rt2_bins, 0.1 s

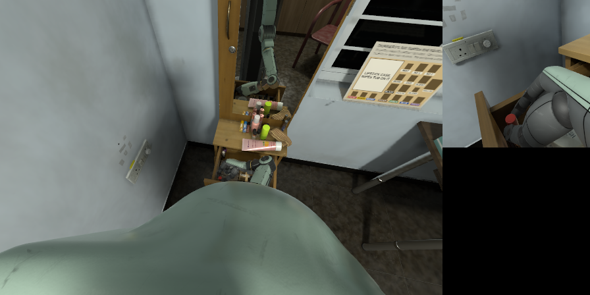R 442 104 87, -59 48 -66, 63 78 0, 4, tips 21 40 149, 21 74 151, 8 53 78, -14 51 70. Base. Camera 95 17 1005, 50 13 -86, 25 -97 0

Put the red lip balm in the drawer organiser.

0 128 128 126 128 128 128 255 128 128 128 128 128 128 128 128 128 128 128 128 128 128 128
